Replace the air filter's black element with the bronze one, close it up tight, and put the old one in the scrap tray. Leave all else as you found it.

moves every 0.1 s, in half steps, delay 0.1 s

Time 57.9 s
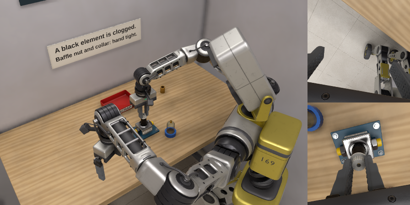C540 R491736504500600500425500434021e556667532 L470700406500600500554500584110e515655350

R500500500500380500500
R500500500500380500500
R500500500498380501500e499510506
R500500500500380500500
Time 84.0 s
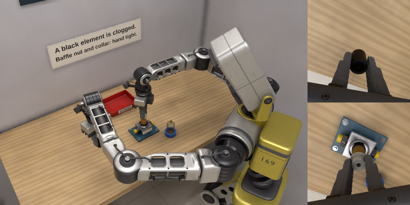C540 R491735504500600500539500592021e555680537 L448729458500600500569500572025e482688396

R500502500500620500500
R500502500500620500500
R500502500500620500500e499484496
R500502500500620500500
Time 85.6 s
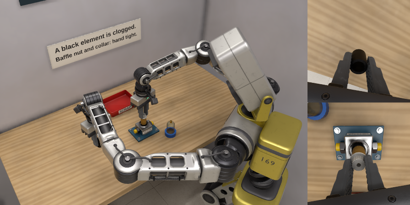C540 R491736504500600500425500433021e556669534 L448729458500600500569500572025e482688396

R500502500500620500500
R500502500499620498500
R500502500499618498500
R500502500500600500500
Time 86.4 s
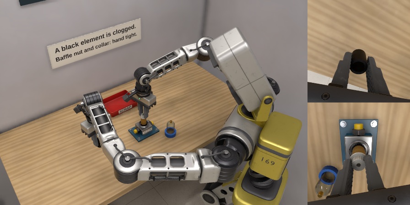C540 R491736504499600500427500568021e556664530 L448729458500600500569500572025e482688396

hold
R500502500500500500514
hold
hold
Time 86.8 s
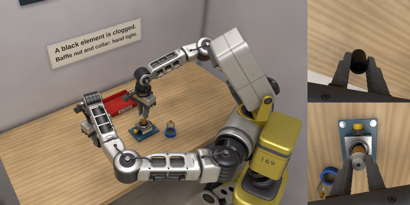C540 R491736504500600500428500569034e556664530 L448729458500600500569500572025e482688396

R500498500500498500500
R500498500500472500500
R500498500500424500500
R500498500500392500500
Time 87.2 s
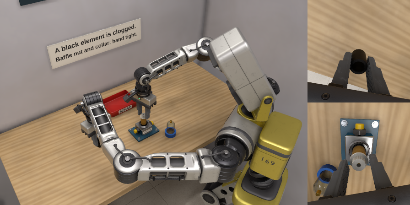C540 R491736504500600500418500557035e556664531 L448729458500600500569500572025e482688396

R500498500500382500500
R500500500501380502500
R500500500501380502500
R500500500500380500500
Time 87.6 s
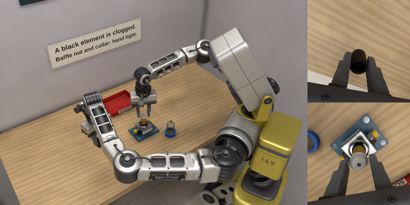C540 R491736504500600500404500473035e556668533 L448729458500600500569500572025e482688396

R498500501500378500500e498510504
R500500500500378500500
R500500500500380500500
R500500500500380500500
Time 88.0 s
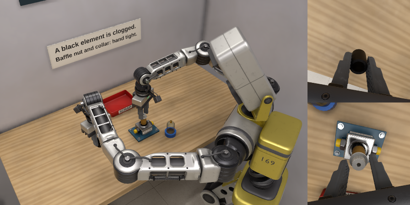C540 R491735504500600500461500408035e556671534 L448729458500600500569500572025e482688396

R500500500500380500500
R500500500500380500500
R500502500500380500500
R500500500498380501500
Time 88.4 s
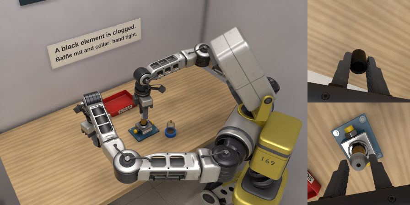C540 R491736504500600500548500412035e556674535 L448729458500600500569500572025e482688396

R500500500500380500500
R500500500500380500500
R500500500500380500500
R500500500500380500500e501504502
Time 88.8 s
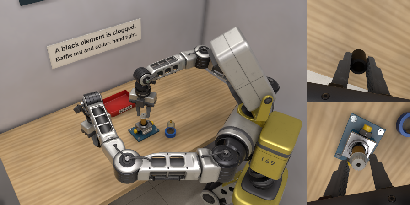C540 R491735504500600500598500482035e556677536 L448729458500600500569500572025e482688396

R500500500500378500500
R500500500500378500500
R500500500500380500500
R500500500500380500500
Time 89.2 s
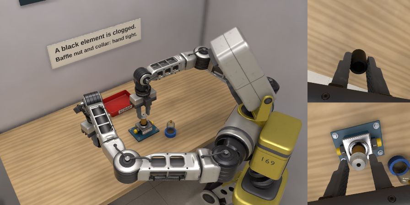C540 R491736504500600500575500566035e555679537 L448729458500600500569500572025e482688396

R500500500500380500500
R500500500500392500500
R500500500500412500500
R500500500500442500480
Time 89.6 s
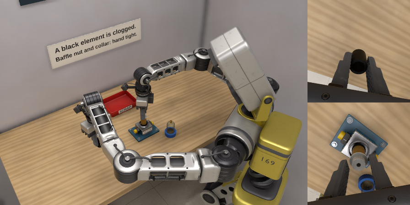C540 R491735504500600500502500600035e555681537 L448729458500600500569500572025e482688396

R500500500500474500500
hold
hold
R500500500500528500500
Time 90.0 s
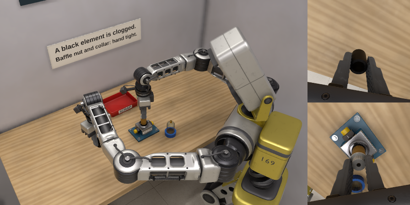C540 R491735504500600500483500599021e555681537 L448729458500600500569500572025e482688396

R500500500500576500492
R500500500500608500500e502488499
R500500500500618500500
R500500500500620500500
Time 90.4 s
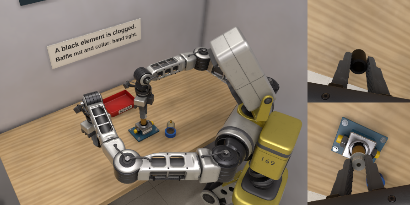C540 R491736504500600500540500591021e555680537 L448729458500600500569500572025e482688396

R500500500500620500500
R500500500500620500500
R500500500500622500500
R500500500500622500500e503486498
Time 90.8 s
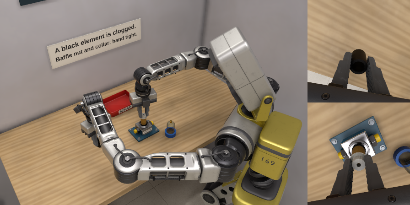C540 R491736504500600500597500526021e555678537 L448729458500600500569500572025e482688396

R500500500500620500500
R500500500500620500500
R500500500498620501500
R500500500500620500500
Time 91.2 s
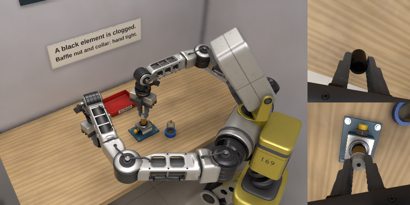C540 R491736504500600500580500440021e556676536 L448729458500600500569500572025e482688396

R500500500500620500500
R500500500500622500500
R500500500500622500500e501482494
R500500500500620500500
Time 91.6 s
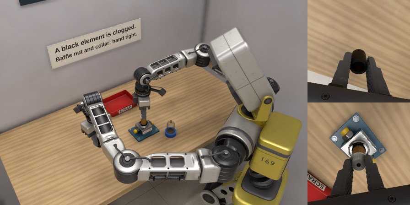C540 R491736504500600500503500400021e556674535 L448729458500600500569500572025e482688396

R500500500500620500500
R500500500500620500500
R500500500500620500500
R500500500500620500500
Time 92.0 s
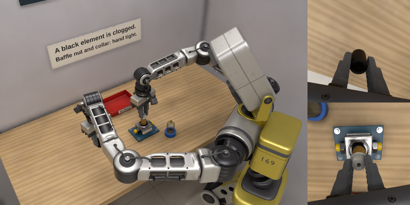C540 R491736504500600500424500435021e556670534 L448729458500600500569500572025e482688396

R500500500500620500500e501480489
R500500500500620500500
R500500500500622500500
R500500500500614500500
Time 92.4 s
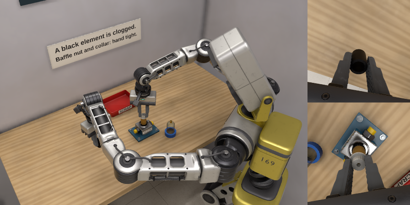C540 R491736504500600500402500519021e556667532 L448729458500600500569500572025e482688396

R500500500500602500500
R500500500500574500500
R500500500500536500500
hold
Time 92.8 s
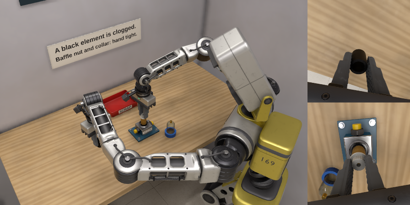C540 R491736504500600500433500574021e556664530 L448729458500600500569500572025e482688396

hold
R500500500500500500514
hold
hold
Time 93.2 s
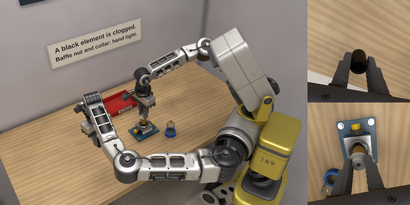C540 R491736504500600500434500575033e556664530 L448729458500600500569500572025e482688396

hold
R500500500500492500500
R500500500500450500500
R500500500500404500500
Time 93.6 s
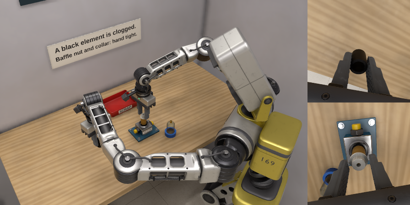C540 R491736504500600500429500571035e556664530 L448729458500600500569500572025e482688396

R500500500500384500500
R501500502500380500500
R500500500500380500500
R500502500500380500500
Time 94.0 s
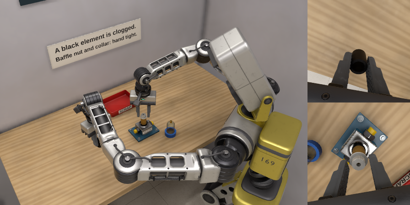C540 R491736505500600500400500493035e556667533 L448729458500600500569500572025e482688396

R500500500500380500500
R500500500500380500500e501508504
R500500500500380500500
R500500500500380500500
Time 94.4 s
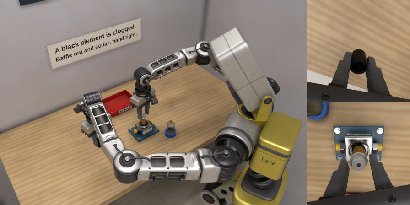C540 R491736504500600500443500418035e556671534 L448729458500600500569500572025e482688396

R500500500500380500500
R500500500500380500500
R500500500500378500500
R500500500498378501500
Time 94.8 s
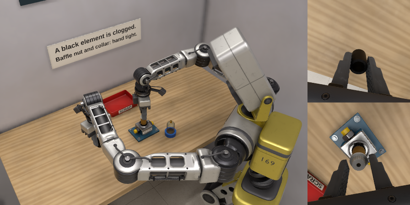C540 R491736504500600500529500404035e556674535 L448729458500600500569500572025e482688396

R500500500498380501500
R500500500500380500500
R500500500500380500500
R500500500500380500500e501502502
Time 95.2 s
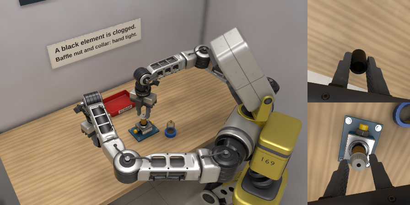C540 R491736504500600500593500463035e556677536 L448729458500600500569500572025e482688396

R501500502500380500500
R500500500500380500500
R500502500500380500500
R500500500500380500500
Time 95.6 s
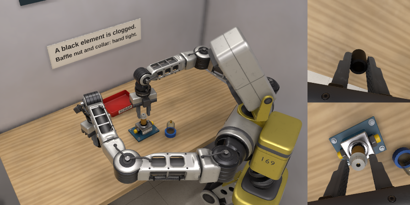C540 R491736504500600500587500549035e556678537 L448729458500600500569500572025e482688396

R500500500500378500500
R500500500500380500500
R500500500500392500500
R500500500500410500480
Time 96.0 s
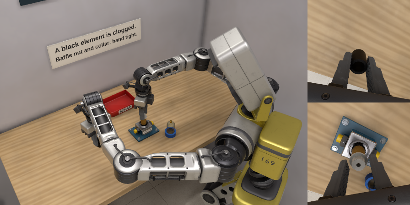C540 R491736504500600500517500599035e555680537 L448729458500600500569500572025e482688396

R500500500500446500500
R500500500500480500500
hold
hold
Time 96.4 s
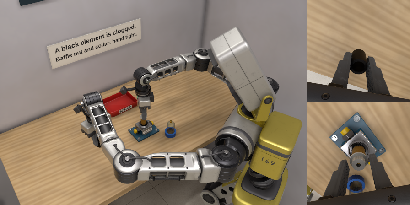C540 R491736504500600500484500599026e555681537 L448729458500600500569500572025e482688396

hold
R500500500500510500500
R500500500500550500492
R500500500500594500500
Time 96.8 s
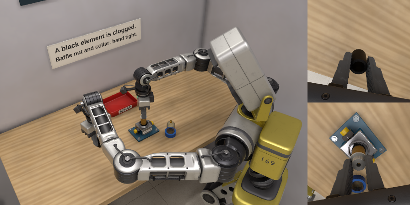C540 R491736504500600500491500600021e555681537 L448729458500600500569500572025e482688396

R500500500500616500500e502488499
R500500500500620500500
R500500500500620500500
R500500500500620500500
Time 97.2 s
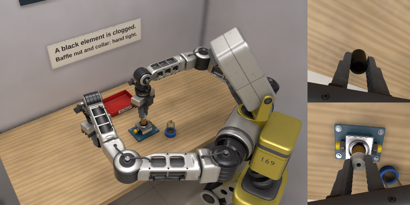C540 R491736504500600500569500573021e555679537 L448729458500600500569500572025e482688396

R500500500500620500500
R500500500500620500500
R500500500500622500500
R500500500500622500500e503484498
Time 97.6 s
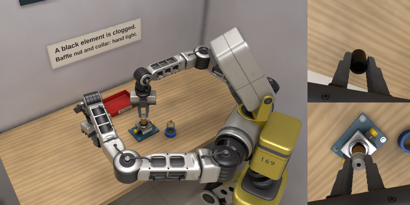C540 R491736504500600500600500492021e556678537 L448729458500600500569500572025e482688396

R500500500500620500500
R500500500500620500500
R500500500500620500500
R500500500500620500500
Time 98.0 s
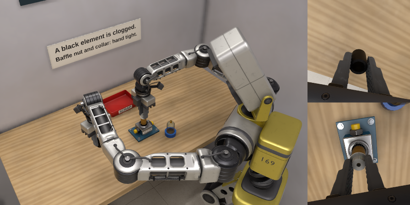C540 R491736504500600500556500417021e556675536 L448729458500600500569500572025e482688396

R500500500500620500500
R500500500500620500500
R500500500500622500500e504482495
R500500500500622500500
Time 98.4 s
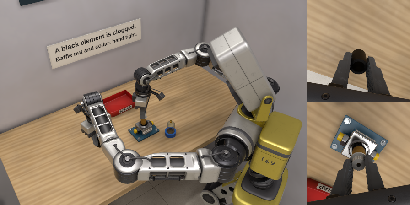C540 R491736504500600500470500405021e556673535 L448729458500600500569500572025e482688396

R500500500500620500500
R500500500500620500500
R500500500500620500500
R500500500500620500500
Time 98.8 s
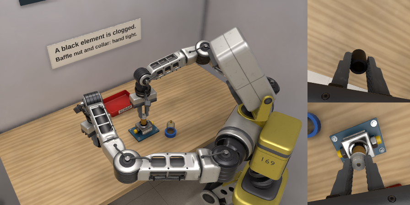C540 R491736504500600501407500464021e556670534 L448729458500600500569500572025e482688396

R500500500500620500500e501478489
R500500500500620500500
R500500500500610500500
R500500500500592500500
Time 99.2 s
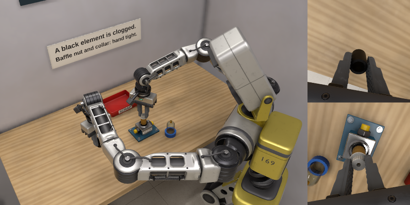C540 R491736504500600500413500549021e556666531 L448729458500600500569500572025e482688396

R500500500500554500500
hold
R500500500500504500500
hold
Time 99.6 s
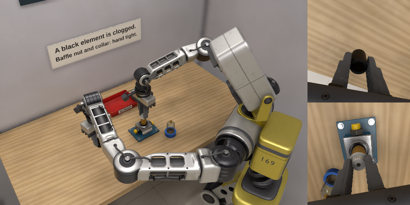C540 R491736504500600500434500575021e556664530 L448729458500600500569500572025e482688396

hold
R500500500500498500514
hold
hold
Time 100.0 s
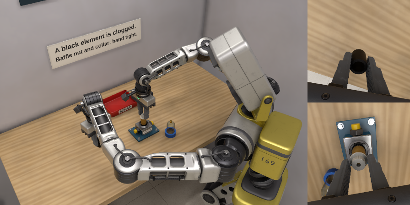C540 R491736504500600500434500575035e556664530 L448729458500600500569500572025e482688396

hold
R500500500500492500500
R500500500500450500500
R500500500500406500500
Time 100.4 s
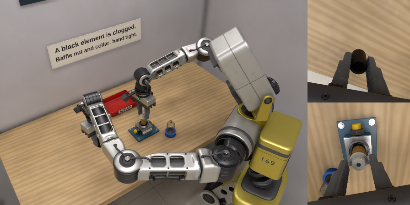C540 R491736504500600500429500570035e556664530 L448729458500600500569500572025e482688396

R500500500500386500500
R500500500500380500500
R500500500500378500500
R500502500500380500500
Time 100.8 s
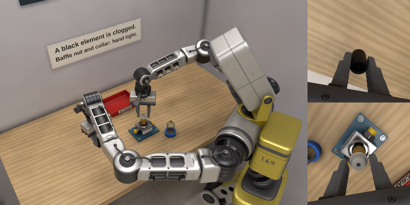C540 R491736504500600500400500493035e556668533 L448729458500600500569500572025e482688396

R500500500500380500500
R500500500500380500500
R500500500500380500500
R501500502500380500500
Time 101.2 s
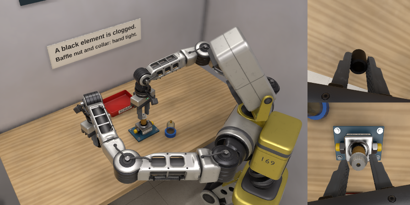C540 R491736504500600500443500418035e556671534 L448729458500600500569500572025e482688396

R500500500498380501500
R500500500500380500500e498508501
R500500500500380500500
R500500500500378500500
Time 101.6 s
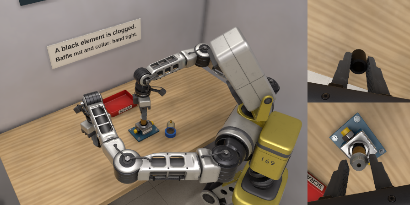C540 R491736504500600500528500404035e556674536 L448729458500600500569500572025e482688396

R500500500500378500500
R500500500500380500500
R500500500500380500500
R500500500500380500500
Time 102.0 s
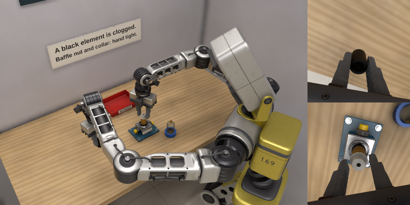C540 R491736504500600500593500462035e556677536 L448729458500600500569500572025e482688396

R500500500500380500500
R500500500500380500500e501502502
R500500500500380500500
R500500500500380500500
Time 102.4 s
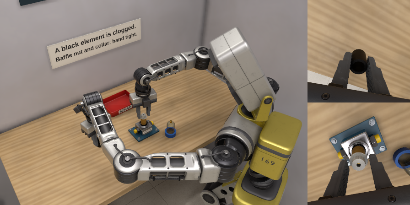C540 R491736504500600500587500549035e555679537 L448729458500600500569500572025e482688396

R500500500500380500500
R500500500500380500500
R500500500500390500500
R500500500500408500480
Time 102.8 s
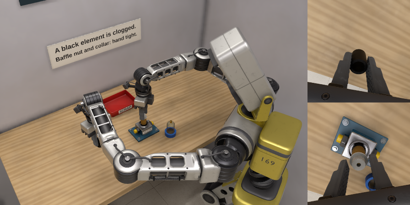C540 R491736504500600500517500599035e555680537 L448729458500600500569500572025e482688396

R500500500500444500500
hold
hold
R500500500500508500500
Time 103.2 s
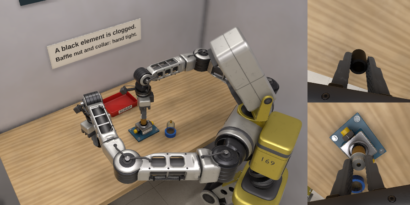C540 R491736504500600500483500599021e555681537 L448729458500600500569500572025e482688396

R500500500500550500491
R500502500500594500500
R500502500500616500500
R500500500500620500500e500486497
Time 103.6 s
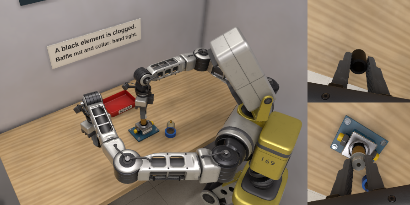C540 R491736504500600500530500596021e555681537 L448729458500600500569500572025e482688396

R500500500500620500500
R500502500500620500500
R500502500500622500500
R500502500500622500500
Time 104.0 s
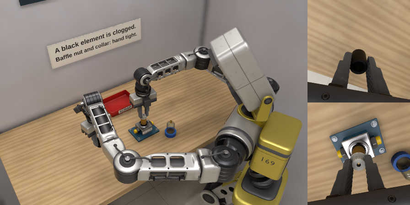C540 R491736504500600500593500537021e556679537 L448729458500600500569500572025e482688396

R500502500500620500500
R500500500500620500500
R500500500500620500500
R500502500500620500500e502484496
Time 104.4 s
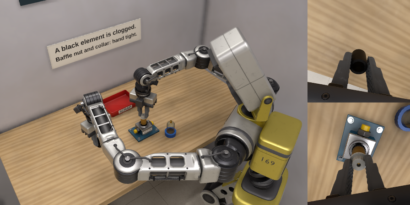C540 R491736504500600501587500450021e556677536 L448729458500600500569500572025e482688396

R500502500498620501500
R500502500500620500500
R500502500500622500500
R500502500500622500500
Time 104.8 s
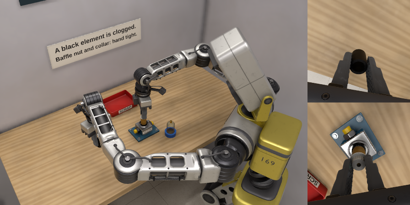C540 R491736504500600500515500401021e556674535 L448729458500600500569500572025e482688396

R500502500500620500500
R500502500500620500500
R500502500500620500500
R500502500500620500500e501480492
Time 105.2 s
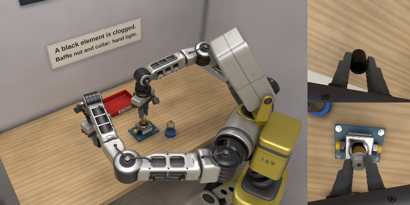C540 R491736504500600500432500427021e556672535 L448729458500600500569500572024e482688396

R500502500500620500500
R500502500500620500500
R500502500500620500500
R500502500500620500500
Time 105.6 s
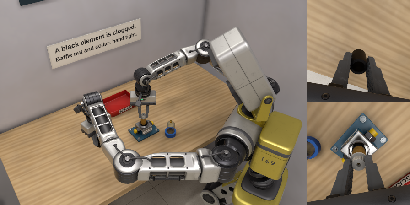C540 R491736504500600500400500507021e556668533 L448729458500600500569500572024e482688396

R500502500500610500500
R500502500500592500500
R500502500500554500500
R500502500500520500500
